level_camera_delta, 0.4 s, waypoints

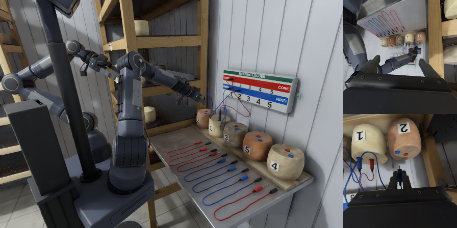R 180 320 1026, 71 60 36, -41 -6 91, 12. L -269 112 862, 82 58 -5, 6 0 100, 110. Base. Camera 1404, -2 36 93, 100 5 0

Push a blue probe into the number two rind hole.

R513532508496498493489 L500500500 B500500500
